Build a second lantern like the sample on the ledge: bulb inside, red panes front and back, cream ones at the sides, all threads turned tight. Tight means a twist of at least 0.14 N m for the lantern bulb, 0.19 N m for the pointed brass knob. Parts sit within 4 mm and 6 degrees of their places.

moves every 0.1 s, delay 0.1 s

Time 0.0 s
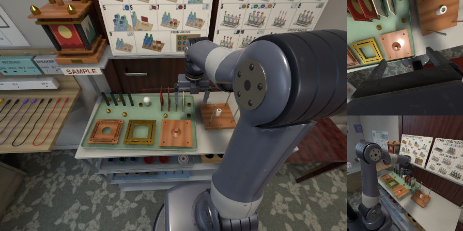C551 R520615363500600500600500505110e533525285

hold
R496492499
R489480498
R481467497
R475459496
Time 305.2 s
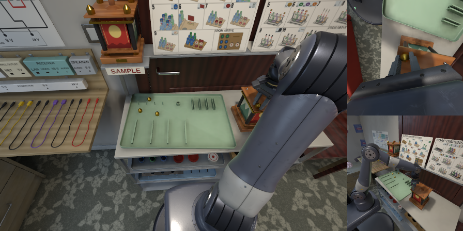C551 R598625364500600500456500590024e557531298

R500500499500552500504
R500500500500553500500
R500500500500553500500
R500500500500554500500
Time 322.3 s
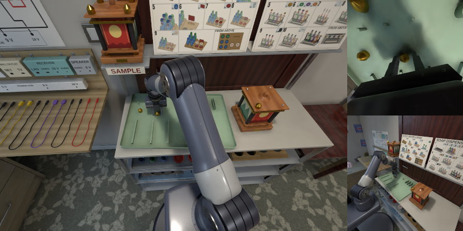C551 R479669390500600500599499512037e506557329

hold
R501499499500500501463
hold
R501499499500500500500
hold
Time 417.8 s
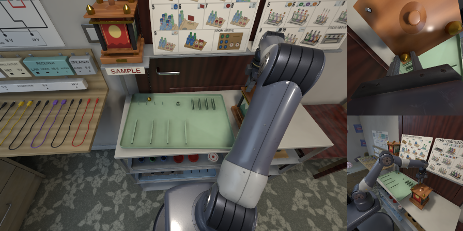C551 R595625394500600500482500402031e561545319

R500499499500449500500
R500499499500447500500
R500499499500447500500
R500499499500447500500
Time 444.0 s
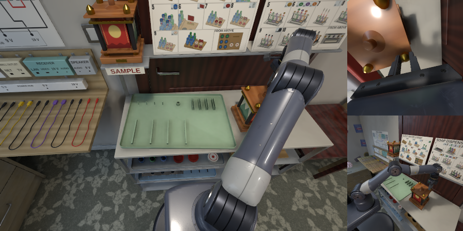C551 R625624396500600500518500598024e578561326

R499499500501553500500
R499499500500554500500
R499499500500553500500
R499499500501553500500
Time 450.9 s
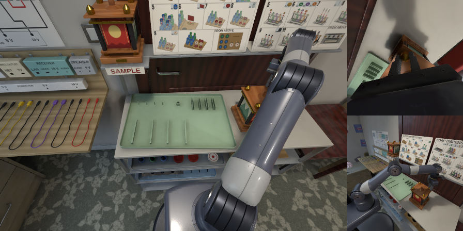C551 R625624396500600500570500429024e578561326

R500499500501554500500
R500499500501553500500
R500499500501549500500
R500499500501531500500
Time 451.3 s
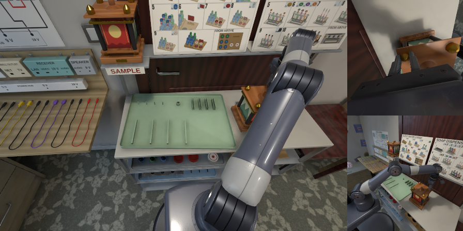C551 R625624396500600499499499400024e578561326

hold
hold
hold
R500499500500500500510
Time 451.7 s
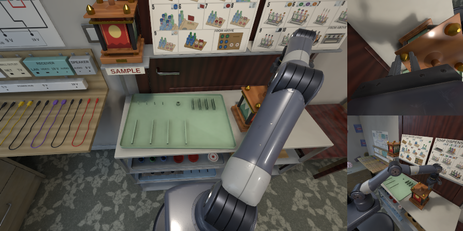C551 R625624396500600500480500402024e578561326

R500499500500500500507
hold
hold
R499500498501488500500
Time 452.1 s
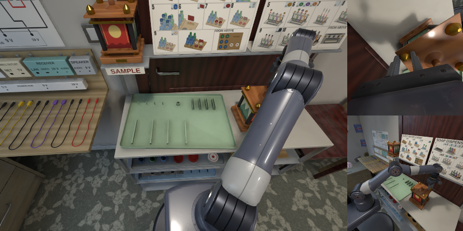C551 R625624396500600500480499402031e578561326

R499499498501467500500
R500499499500452499500
R500499499500448499500
R499499499500447500500
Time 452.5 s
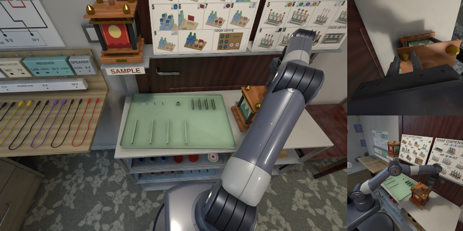C551 R625624396500600500540500408031e578560326

R500498499500447500500
R500499499500447500500
R500499499500447500500
R499499499500447500500
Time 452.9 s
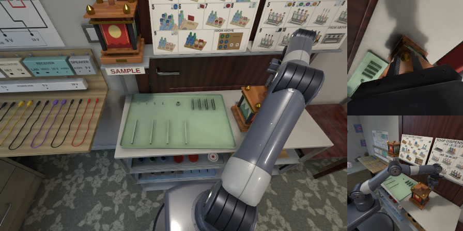C551 R625624396500600500594500465031e578561326

R499499499500446499500
R499499499500447499500
R500499499500447500500
R500500499500447500500
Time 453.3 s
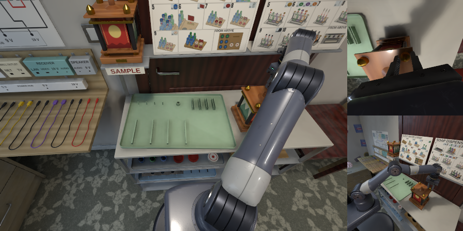C551 R625624396500600500590500543031e578561326

R500500499500448500500
R499499499500447499500
R499499499500447499500
R499498499500447500500
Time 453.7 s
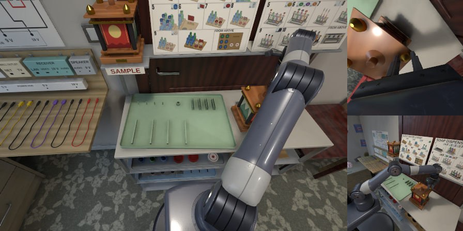C551 R625624396500600500533500595031e577560326

R500499499500447500500
R500499499500447500500
R500499499500447500500
R500499499500459500500
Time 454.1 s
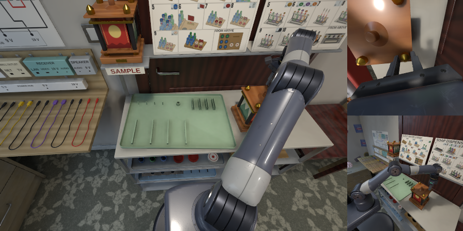C551 R625624396500600500455500590031e578561326

R500499499500480500500
hold
hold
R499500499500500500487
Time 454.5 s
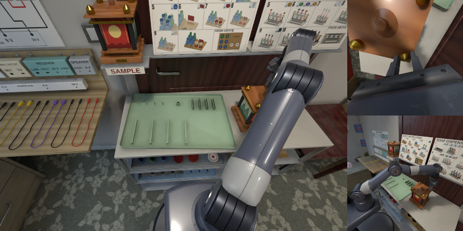C551 R625624396500600500440500580031e578561326

hold
hold
hold
R499499499501504500500
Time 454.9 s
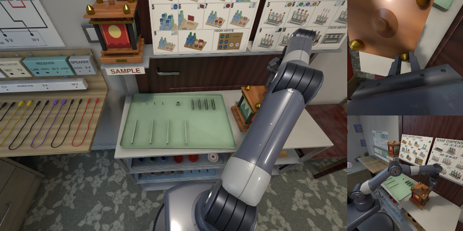C551 R625624396500600500440500580024e578561326

R499499499501522500493
R499499499500542500500
R499499499500552500500
R499499499500553500500
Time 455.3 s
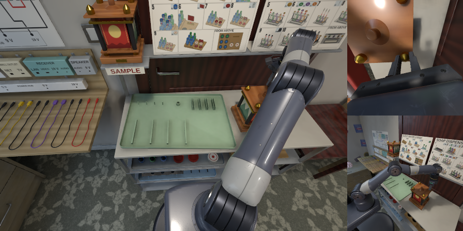C551 R625624396500600500488500599024e578560326

R499499500500553500500
R499499500500553500500
R499499500500553500500
R499499500500554500504
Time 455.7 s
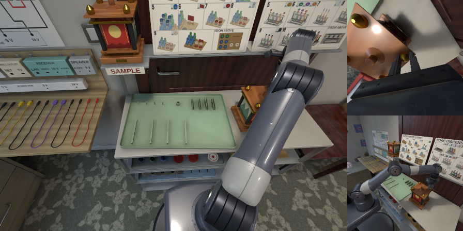C551 R625624396500600500563500578024e578561326

R499499500501553500500
R499499500501553500500
R499499500501553500500
R499499500501553500500
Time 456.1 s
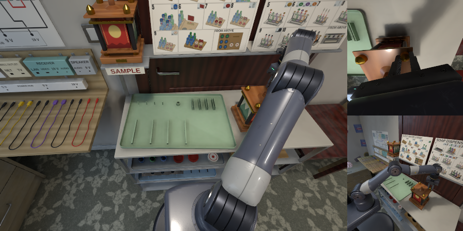C551 R625624396500600500600500509024e577561326

R499499500501553500500
R499499500500553500500
R500499500500553500500
R500499500501553500500
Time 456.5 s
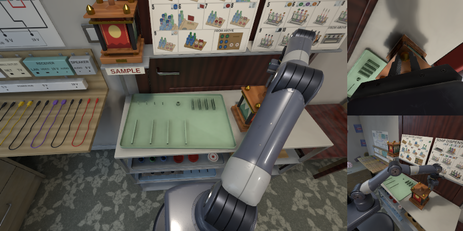C551 R625624396500600499577499436024e578561326

R500499500501553500500
R500499500501553500500
R500499500501553500500
R500499500501549500500
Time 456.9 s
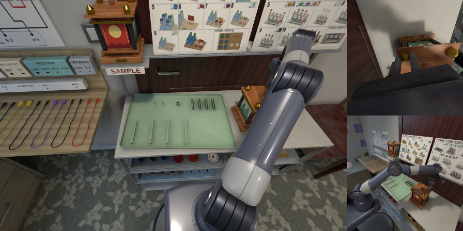C551 R625624396500600499508499400024e578561326

R500499500501531500500
hold
R500499500501502500500
hold
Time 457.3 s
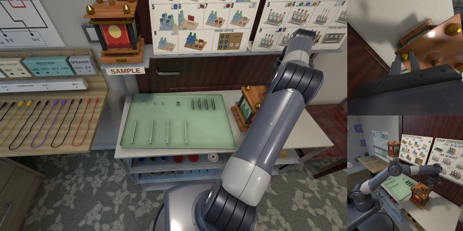C551 R625624396500600500480500402024e578561326

hold
R500499500500499500510
R500499500500499500507
hold
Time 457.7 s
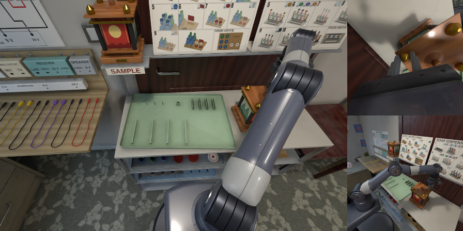C551 R625624396500600500480499402031e578561326

hold
R499499498501497500500
R499499498500478500500
R500499499500458499500
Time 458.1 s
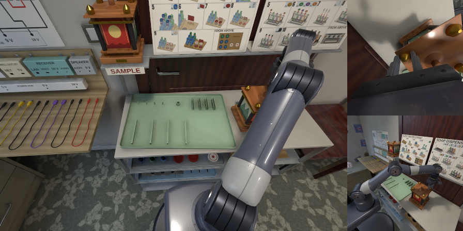C551 R625624396500600500493500400031e578561326

R500499500500448499500
R499499499500447500500
R499499499500447500500
R500499499500448500500
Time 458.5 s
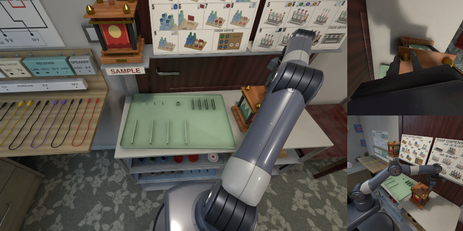C551 R625624396500600500566500425031e578561326

R500499499500447500500
R500499499500446500500
R500499499500447500500
R499499499500447500500
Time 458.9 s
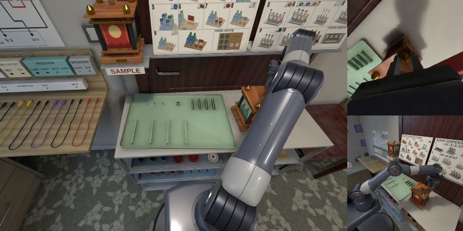C551 R625624396500600500600500494031e578561326

R499499499500447500500
R499499499500447499500
R500499499500447499500
R500499499500447500500
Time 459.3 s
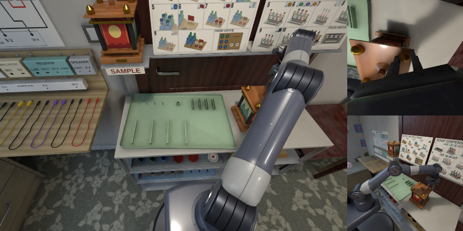C551 R625624396500600500574500568031e578561326

R500499499500447500500
R500499499500448500500
R499499499500447500500
R499500499500447500500
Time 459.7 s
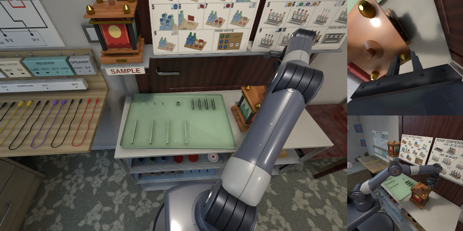C551 R625624396500600500504500600031e578561326

R499500499500447500500
R500499499500450500500
R500499499500469500500
R500499498500489500500
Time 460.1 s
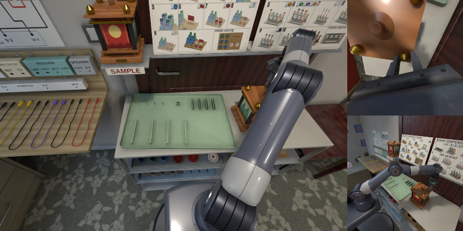C551 R625624396500600500442500581031e578561326

hold
hold
R499499499501500500487
hold
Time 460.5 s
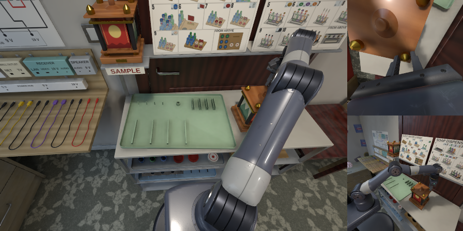C551 R625624396500600500440500580026e578561326

hold
hold
R500499500500504500500
R500499500500522500493
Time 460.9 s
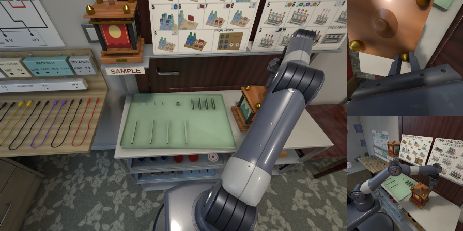C551 R625624396500600500442500582024e578561326

R500499500500542500500
R500499500500552499500
R500499500500553499500
R500499500500553500500
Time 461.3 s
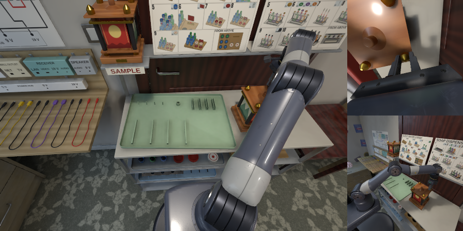C551 R625624396500600500507500600024e578561326

R500499500500554500500
R500499500500554500500
R500499500500554500500
R500499500501554500500
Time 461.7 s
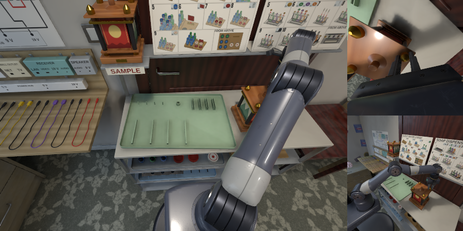C551 R625625396500600500576500565024e578561326

R499499500501554500500
R499499499500553500500
R499499499500553500500
R500499499500553500500
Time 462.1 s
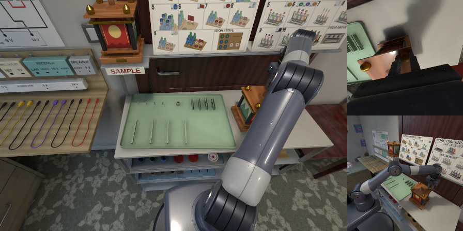C551 R625625396500600500600500490024e578561326

R500499499500553500500
R499499500500553500500
R499499500500553500500
R499499500501553500500
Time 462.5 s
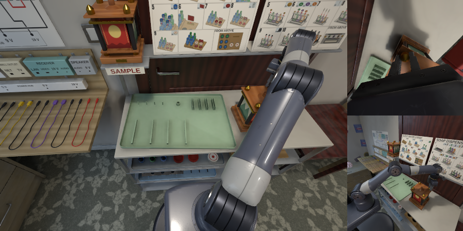C551 R625625396500600500562500422024e578561326

R499499500501553500500
R499499500500553500500
R499499500500549500500
R499499500500531500500
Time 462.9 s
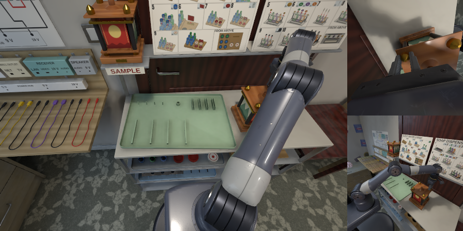C551 R625625396500600500490500401024e578561326

hold
hold
R499499500501500500500
hold
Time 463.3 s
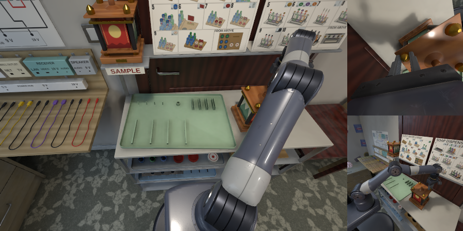C551 R625625396500600500480500402024e578561326

hold
R499499500500499500510
R499499500500499500507
hold
hold
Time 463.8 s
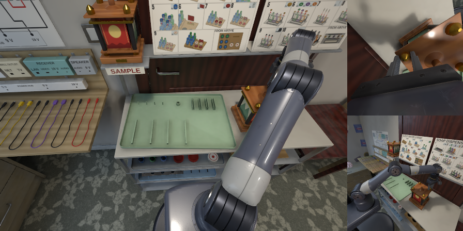C551 R625625396500600500480500402031e578561326

R500499498500497500500
R500499498500478500500
R500499499500458500500
R500499499501449500500
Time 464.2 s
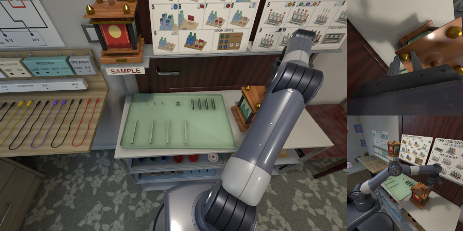C551 R625625396500600500503500400031e578561326

R499499499500447500500
R499499499500447500500
R499499499500447500500
R500499499500447500500
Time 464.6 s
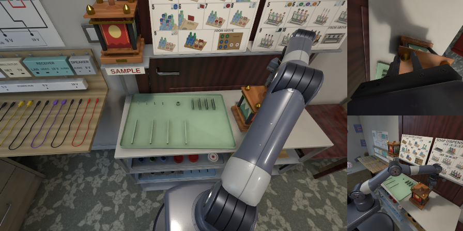C551 R625625396500600500573500432031e578561326

R500499499500448500500
R500499499500447500500
R500499499500447499500
R500499499500447499500
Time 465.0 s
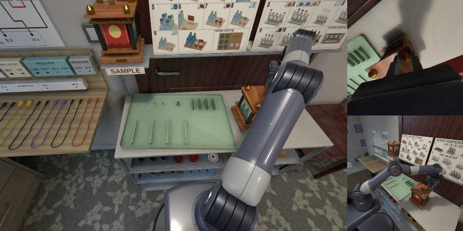C551 R625624396500600500600500504031e578561326

R499499499500447500500
R499499499500447500500
R500499499500447500500
R500499499500447500500
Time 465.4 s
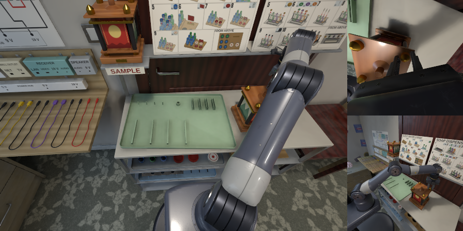C551 R625625396500600500567500574031e578561326

R500499499500446500500
R499499499500446500500
R499499499500447500500
R499500499500447500500
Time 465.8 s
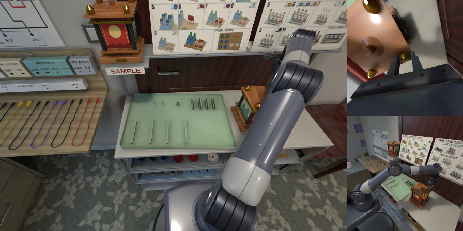C551 R625624396500600500494500600031e578561326

R500500499500451500500
R500499499500469500500
hold
hold
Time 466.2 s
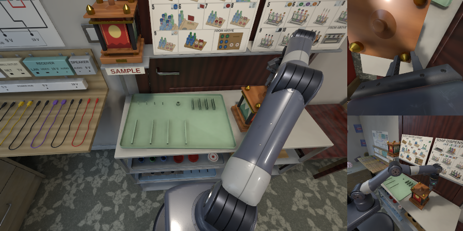C551 R625624396500600499441500580031e578561326

R499499499501500500500
hold
hold
R500499499500500500487
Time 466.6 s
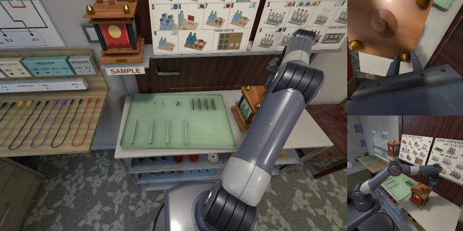C551 R625625396500600500440500580031e578561326

hold
hold
hold
R499499499500504500500
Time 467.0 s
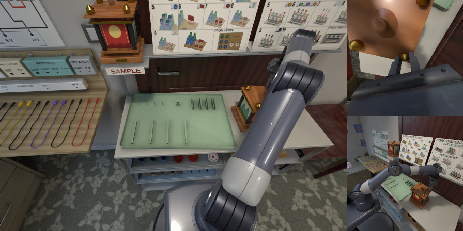C551 R625625396500600500440500580024e578561326

R499499499500522500493
R499499499500542500500
R499499499500552500500
R499499499500553500500
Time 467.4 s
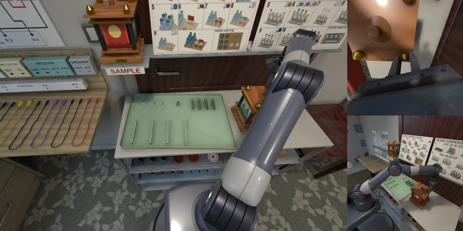C551 R625625396500600500479500598024e578561326

R499499500500553500500
R499499500500552500500
R499499500500553500500
R499499500500553500500
